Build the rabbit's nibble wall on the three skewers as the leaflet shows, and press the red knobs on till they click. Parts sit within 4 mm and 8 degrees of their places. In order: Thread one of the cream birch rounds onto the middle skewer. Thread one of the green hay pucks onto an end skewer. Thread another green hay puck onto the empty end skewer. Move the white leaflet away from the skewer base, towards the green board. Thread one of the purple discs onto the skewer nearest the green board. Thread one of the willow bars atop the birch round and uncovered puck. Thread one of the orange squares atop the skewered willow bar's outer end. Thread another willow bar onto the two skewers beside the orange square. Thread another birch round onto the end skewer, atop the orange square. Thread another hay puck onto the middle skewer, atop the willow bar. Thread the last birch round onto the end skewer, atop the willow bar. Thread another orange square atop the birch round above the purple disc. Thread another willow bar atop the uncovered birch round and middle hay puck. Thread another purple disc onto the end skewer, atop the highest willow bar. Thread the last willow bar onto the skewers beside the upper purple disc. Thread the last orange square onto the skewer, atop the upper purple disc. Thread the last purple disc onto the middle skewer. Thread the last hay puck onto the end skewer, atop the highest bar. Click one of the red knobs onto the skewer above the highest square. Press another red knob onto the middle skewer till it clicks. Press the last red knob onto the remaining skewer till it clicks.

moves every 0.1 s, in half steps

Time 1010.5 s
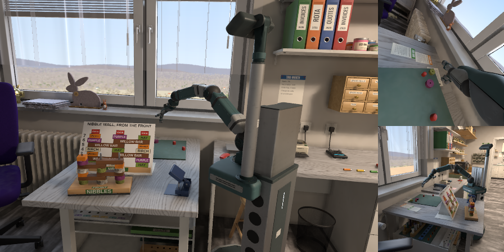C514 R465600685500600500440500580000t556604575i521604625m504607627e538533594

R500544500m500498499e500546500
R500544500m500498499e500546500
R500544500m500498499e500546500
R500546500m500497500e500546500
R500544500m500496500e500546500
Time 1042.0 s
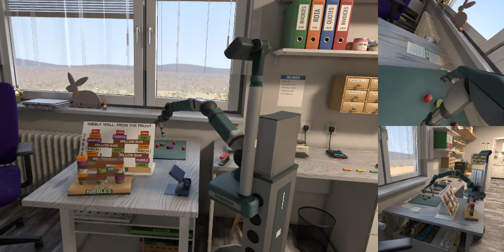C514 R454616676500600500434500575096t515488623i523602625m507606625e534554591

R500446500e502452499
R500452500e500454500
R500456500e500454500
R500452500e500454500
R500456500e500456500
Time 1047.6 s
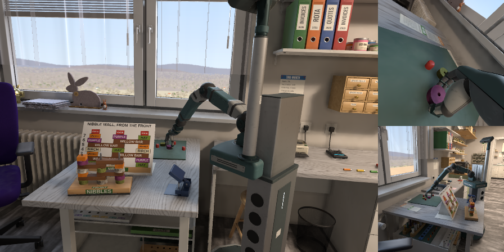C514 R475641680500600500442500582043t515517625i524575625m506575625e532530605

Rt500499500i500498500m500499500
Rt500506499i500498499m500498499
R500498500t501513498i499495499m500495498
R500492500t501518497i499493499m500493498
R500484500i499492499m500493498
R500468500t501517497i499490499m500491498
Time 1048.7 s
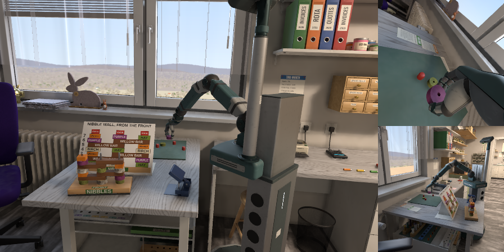C514 R474619679500600500442500581039t515519624i524573625m506573625e536516599

R490396471500496500500
R486398461499494498500
R482404449499492498500
R478408440499490498500
R476416432500490500500
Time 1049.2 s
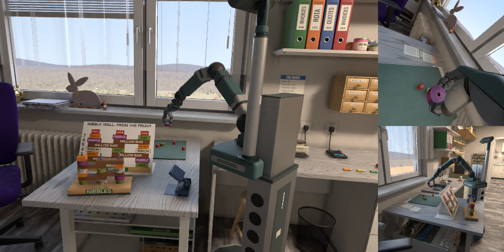C514 R471594668500600500437500578039t515519625i524573625m506573625e541501586

R471422425500488500500
R470430416499488498500
R468438413497486499500
R465446410500484500500
R465452405500484500500
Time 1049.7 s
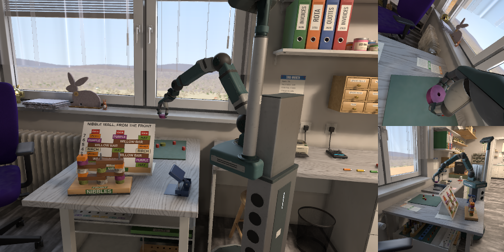C514 R463576647500600501428499569039t515519625i524573625m506573625e545490572

R462460400497482499500
R459466397497482499500
R458474395499480498500
R458480395500480500500
R455486395500480500500
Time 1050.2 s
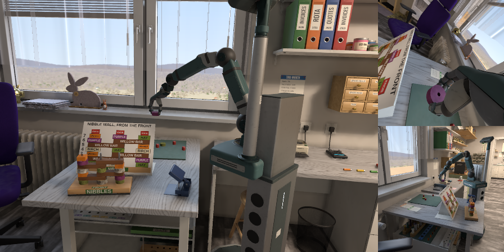C514 R454568622500600501417500556039t515519625i524573625m506573625e548485561

R453492394498480501500
R451496396500478500500
R451500396500478500500
R450504394499478498500
R448508395497480499500
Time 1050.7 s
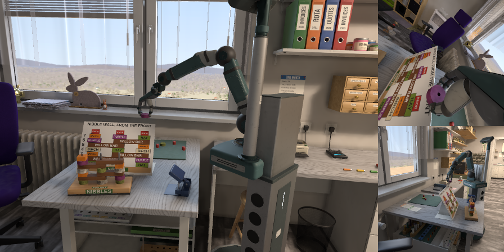C514 R442567596500600501408500539039t515519625i524573625m506573625e546485554

R447514396498480501500
R448516398498480501500
R446520399500478500500
R445522402500480500500
R445526402498480501500
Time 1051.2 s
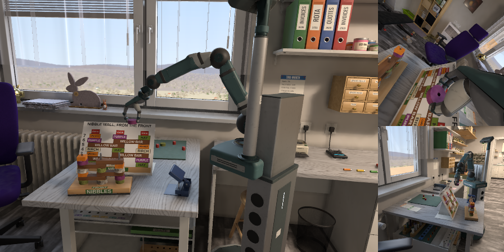C514 R428572571501600500402501522039t515519625i524573625m506573625e538488550

R445528402498482501500
R447530403498482501500
R446532406498482501500
R446536406499482503500
R446540406499484503500
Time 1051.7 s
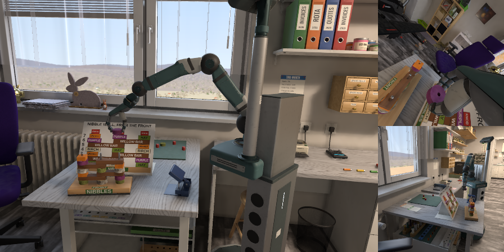C514 R414580547500600500400500506039t515519625i524573625m506573625e525495544

R448544409498486501500
R452546414500486500500
R460544430500488500500
R472540449499492503500
R485530471
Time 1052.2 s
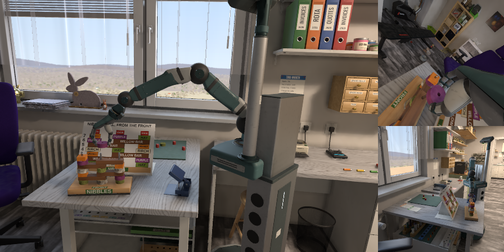C514 R403591528501600500400501494039t515519625i524573625m506573625e514506537

R493520486498498501500
R497510495
hold
R502502499
hold
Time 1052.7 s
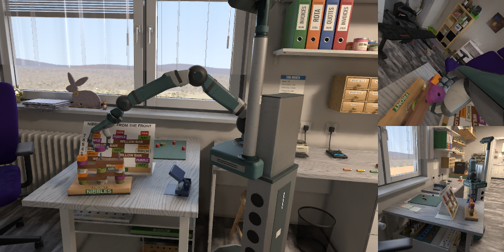C514 R402594526500600500400500494039t515519625i524573625m506573625e512508536

hold
hold
R501504502498502501500
R502510503497504499500
R502514503
R501512502
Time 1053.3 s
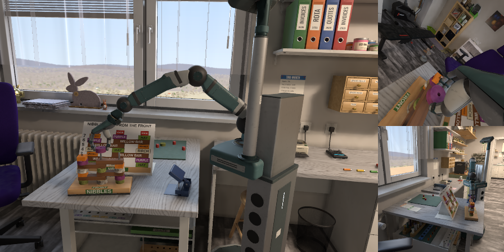C514 R402596526500600499400500496039t515519625i524573625m506573625e512509536

R500512500
R500512500
R500512500
R500514500
R502512499
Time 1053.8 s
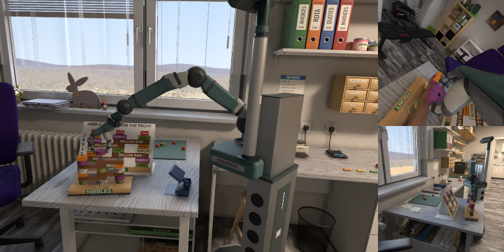C514 R402599526500600499400500496039t515519624i524573625m506573625e511510536

hold
hold
hold
R502512499
R502526499
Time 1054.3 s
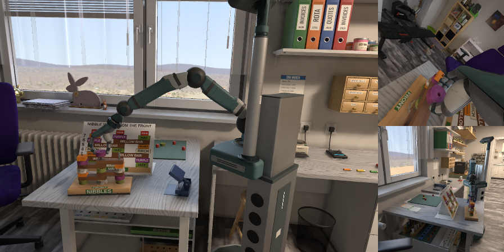C514 R402601526500600499400500496039t515519624i524573625m506573625e511510536

R502530499
R502522499
R503512501
R503508501
R502506499
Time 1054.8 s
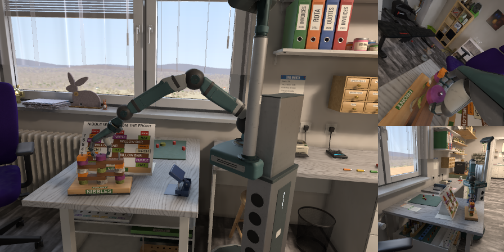C514 R402605526500600499400500496039t515519624i524573625m506573625e509512536

hold
hold
Rt503518496m500492498
hold
Rt502511498i499495499m500495499
R502500499t500502500i500499500m500499500
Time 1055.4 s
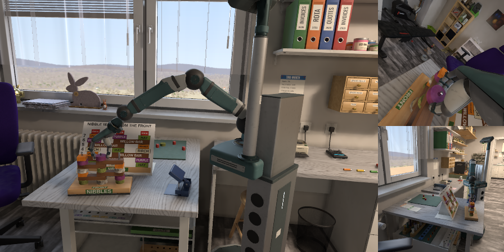C514 R402605526500600499400500496039t515519624i524574625m506573625e509512536

R502498499t499498500i500501500m500502500
R502496499t500496500i500503500m500504500
R502494499t500492500i500507500m500508500
R500488500t501492500i500509500m500509500
R501478502t500495500i500506500m500505500
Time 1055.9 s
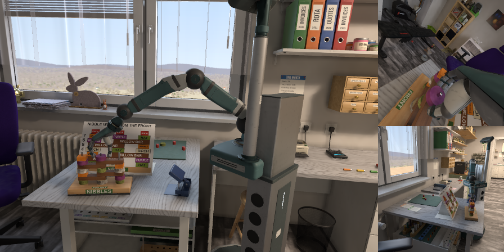C514 R402604526500600499400500496054t515512625i524581625m506581626e510512536

R501460504t500499500
R505440511500502500500
R512420525500504500500
R519408543500506500500
R527410557500508500500
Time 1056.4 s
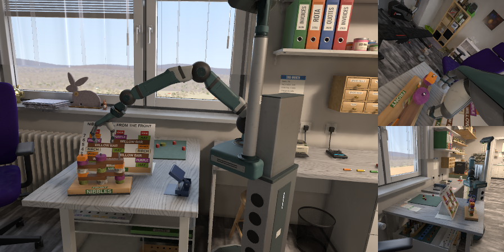C514 R405585532500600499400500499057t515510625i524583625m506583626e516504538

R533420570500512500500
R539434582499514498500
R540444591500516500500
R543456596502516499500
R544464601502516499500
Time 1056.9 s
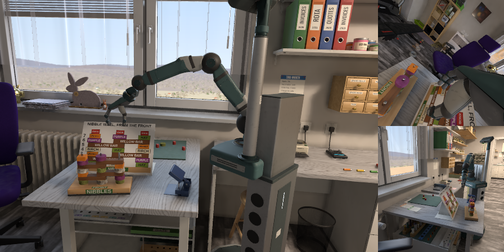C514 R415570554500600499401500512057t515510625i524583625m506583626e528494545

R543472603501518497500
R545480605500520500500
R544486608500520500500
R545492609502520499500
R542498609502520499500
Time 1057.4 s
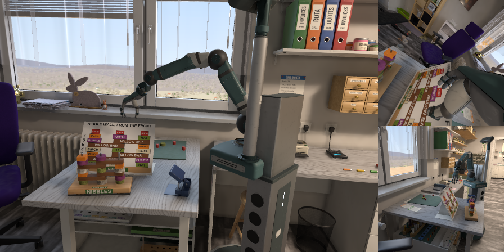C514 R427566580500600499404500529057t515510625i524583625m506583626e537489552

R541504610502520499500
R541506610502520499500
R541510610502520499500
R538516610500520500500
R536520611500520500500
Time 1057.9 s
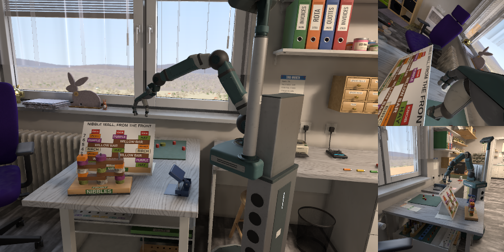C514 R436569607500600499411500546057t515510625i524583625m506583626e539489559

R535524612500520500500
R534526610502518499500
R532530608502518499500
R532534608500518500500
R531538607501518502500
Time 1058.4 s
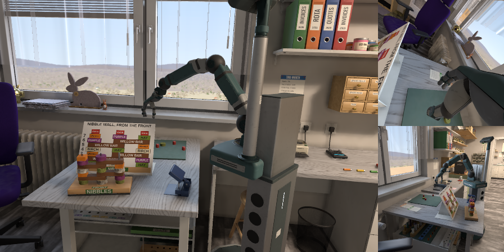C514 R444577635500600499420501560057t515510625i524583625m506583626e537494570

R530540605503516501500
R529544604503516501500
R528546602500514500500
R528550599500514500500
R528554599500514500500
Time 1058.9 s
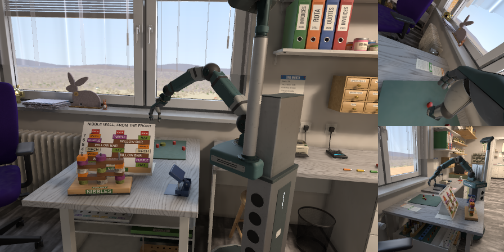C514 R451589660500600499429501571057t515510625i524583625m506583626e533504583

R526558596503514501500
R527564593503512501500
R525568587503510501500
R523574584501510502500
R521580578501510502500
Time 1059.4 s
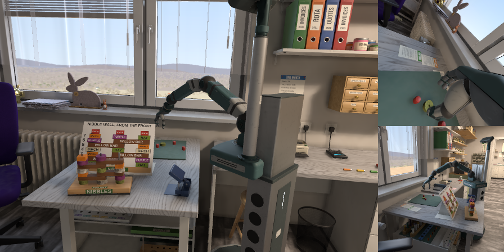C514 R457606683500600499437500578057t515510625i524583625m506583626e531521598

R520588569501508502500
R518594558501506502500
R513594544501506502500
R507580529
R505560514
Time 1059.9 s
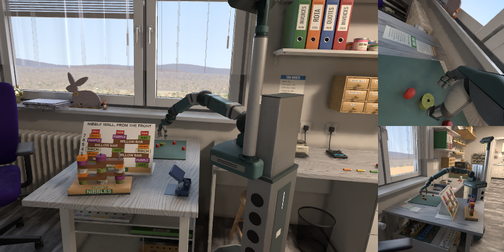C514 R460628695500600500441500581057t515510625i524583625m506583626e529542607

R502540506
R502524503
R501510502500500500500
hold
R500500500
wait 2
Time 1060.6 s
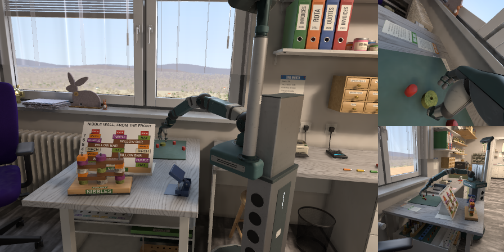C514 R461633696500600500441500581057t515510625i524583625m506583626e529547608

hold
R500512500t500505500i500495500m500495500
R499524498
R499532498t500505500i500495500m500495500
R498530501t500504500i500495500m500495500
R500528500t500504500i500495500m500494500
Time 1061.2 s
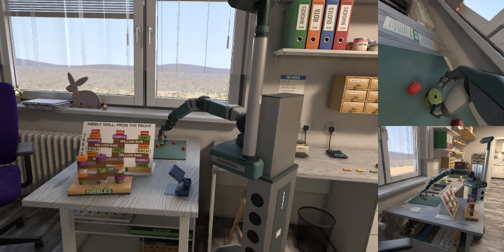C514 R460638695500600500441500581046t515516625i524577625m506577626e528551609

R500522500t500504500i500495500m500495500
R502514499t500504500i500495500m500494500
Rt500504500i500495500m500494500
Rt500505500i500495500m500499500
Rt500500499i500497500
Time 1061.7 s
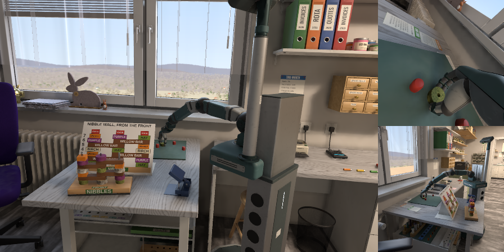C514 R461641695500600500441500581036t515520625i524570626m506571626e528553609

Rt500507498i499497499m500496498
R500498500t501514497i499494498m500492497
R500492500
R500484500t501513498
R500468500
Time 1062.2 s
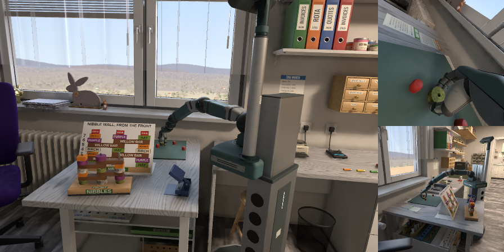C514 R461640695500600500441500581034t515521624i524569625m506570625e528552609

R500450500
R498420497t501513498
R499402491500498500500i499494499
R496390483t501514497m500493498
R495392475499496498500t501515497
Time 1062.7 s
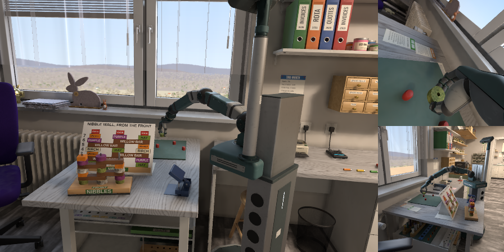C514 R460620694499600500441499581033t515521624i524570625m506569625e530536606

R493396464499496498500t502516496i499491498m500493498
R493400454499496498500t502517496m499492498
R492404445500494500500
R489410437500492500500
R487418427499492498500i498490498m500492498
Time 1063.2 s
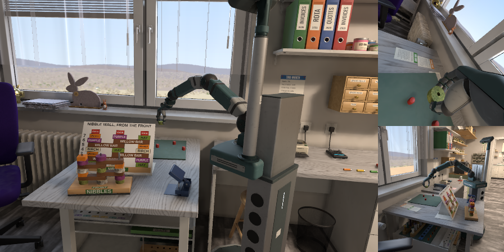C514 R458594682499600501437499577032t515522624i525570625m506568625e533516596

R487424420499490498500
R485434414499490498500
R483440407499488498500
R483448403499488498500
R485452399500486500500
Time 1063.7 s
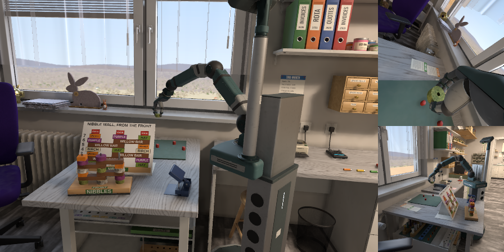C514 R455577659500600501429500571032t515522624i524570626m506568625e538499581

R484458398498486501500
R481464394497486499500
R482472391497484499500
R481478390499482498500
R481482390499482498500
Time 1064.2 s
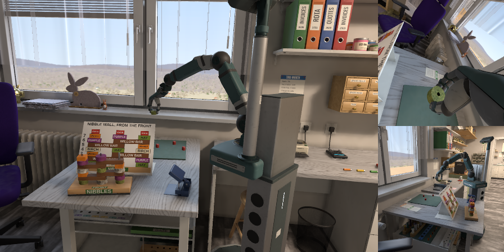C514 R451569632500600501420499560032t515522624i524570626m506568625e543489567

R481486390499482498500
R480492388500482500500
R479496386498480501500
R476502386500480500500
R476506386499480498500
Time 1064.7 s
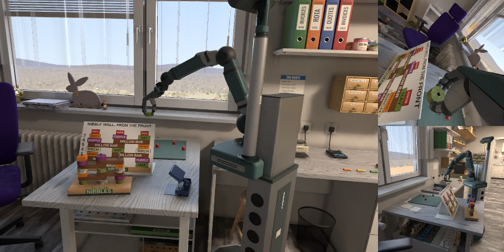C514 R446567604500600501411499546032t515522624i524570626m506568625e548484556

R474510387499478498500
R473514388500478500500
R471518389498478501500
R471520389498480501500t500517496
R469524390497478499500
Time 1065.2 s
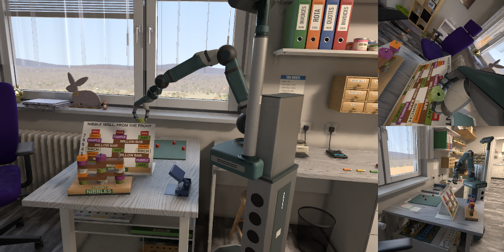C514 R440571577500600500404500528032t515522624i524570626m506568625e547484550

R469528393499478498500
R467532394500480500500
R467534394498480501500
R465536395498480501500
R465542398500480500500
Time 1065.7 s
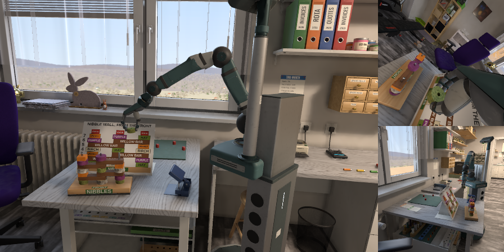C514 R431579551500600500400500509032t514522624i524570625m506568625e539487544

R464548401498482501500
R468550406498484501500
R474548423498486501500
R482542445500490500500
R489530469
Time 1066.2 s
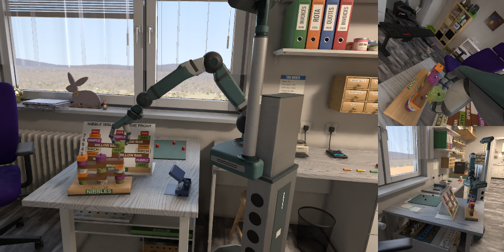C514 R424591530501600500400501496032t514522624i524570625m506569625e528493538

R496522483498498501500
R500512493t502516496
R501504497
hold
R500500500
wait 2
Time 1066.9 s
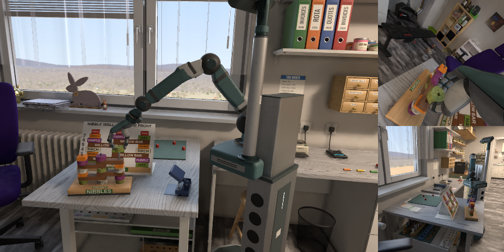C514 R423594528500600500400500495032t515522624i524569625m506568625e526495538

R501506504498502504500
R502514506496506505500
R501516504496506505500
R498512501
R500512500
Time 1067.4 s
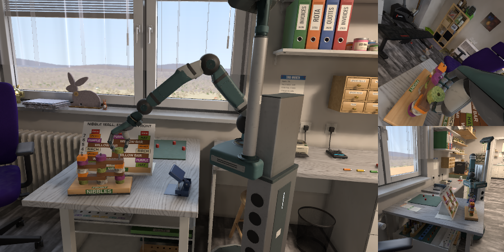C514 R423597529497600498400497498032t515522624i524569625m506568625e526495538

R501512502
R501514502
R500516500
R502520499
R502526499
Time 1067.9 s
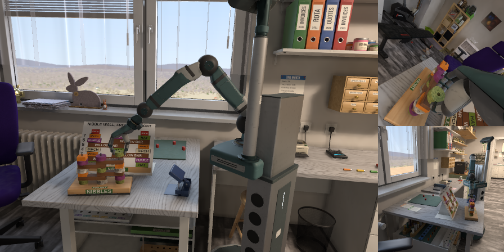C514 R423601529497600498400497498032t515522624i524569626m506568625e524497538

R500526500
R500522500
R502512499
R502506499
hold
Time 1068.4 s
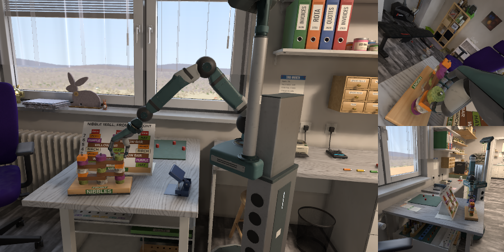C514 R423606529497600498400497498032t514522624i524569626m506568625e522498538

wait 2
Rt501508499i499495499m500496499
R500498500t501500500i500499500m500499500
Rt500498500i500502500m500502500
R500496500t500496500i500504500m500504500
R502490499t500492500i500510500m500511500
R502480499t501492500m500511500
R501466502t501497500m500507499
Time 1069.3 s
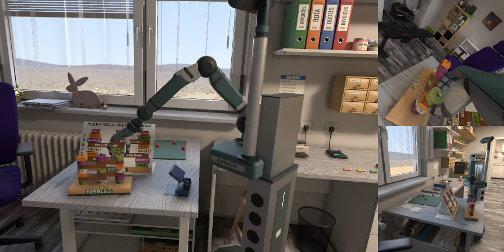C514 R423604528497600498400497498050t514514624i524579626m506579626e523498538

R501448504i500501499m501501499
R506428520500504500500
R516414538499508498500
R524416561499512498500
R530426576500514500500
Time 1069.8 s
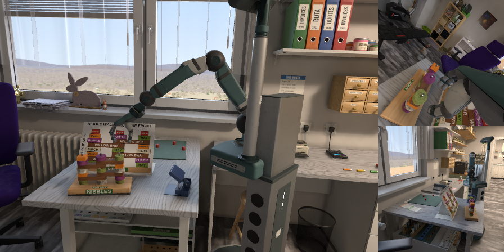C514 R426586536497600497400497503051t515514624i524580625m507580625e533490540

R532440587500516500500
R532448594499518498500
R532456601499520498500
R532462604499522498500
R533468606499522498500
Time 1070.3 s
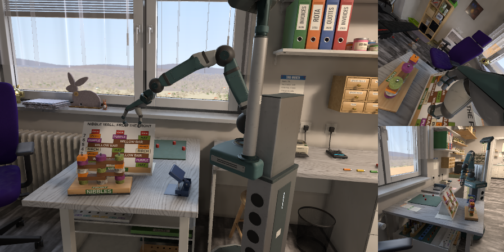C514 R434572559497600497402497520051t515514624i524580625m507580625e544484546

R531472610499522498500
R530478612502522499500
R527482615500522500500
R526488613500522500500
R524494614499522498500
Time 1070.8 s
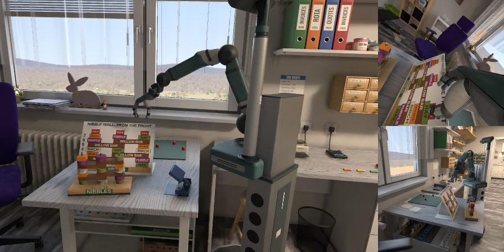C514 R441567586497600497408498539051t515514624i524580625m507580625e548483551

R521500616499522498500
R519504617500522500500
R516508617500522500500
R517514614500520500500
R515520615500520500500
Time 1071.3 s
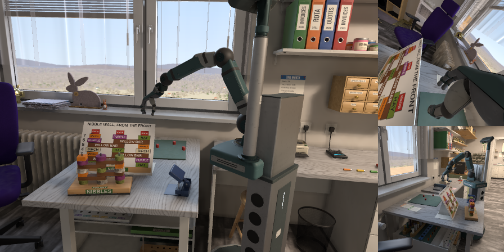C514 R446568615497600497418499557051t515514624i524580625m507580625e545487561

R514524614500518500500
R513528612500518500500
R512534610501516502500
R512540608501516502500
R513546605501514502500
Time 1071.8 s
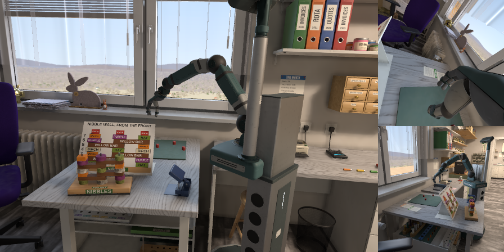C514 R448576643497600497428500569051t515514624i524580625m507580625e538495574

R511552601500514500500
R510558597500512500500
R510566593501512502500
R509572588501512502500
R509578581501510502500
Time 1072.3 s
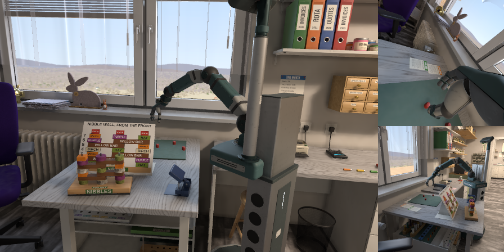C514 R451591667496600496436501577051t515514624i524580625m507580625e532510589

R509584574501508502500
R508592565501508502500
R507598553501506502500
R505604540501504502500
R503602529
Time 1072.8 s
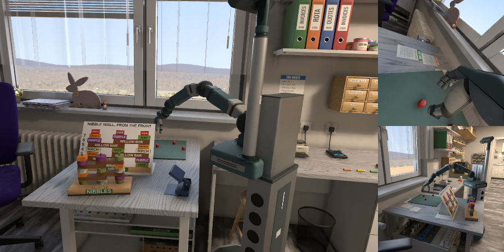C514 R453615683496600497441500581051t515514624i524580625m507580625e527530601

R501590519501502502500
R502570511
R501546504
R501528502
R501512502500500500500
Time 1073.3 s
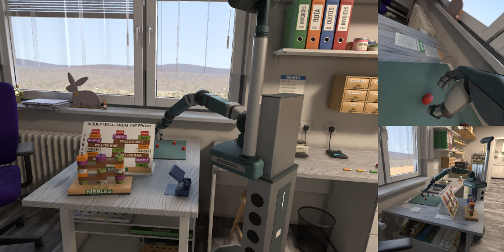C514 R453632685496600497442500582051t515514624i524580625m507580625e525541604

R500504500
hold
hold
hold
R495506496500498500500t500505500i500496500m500496500
R490512492
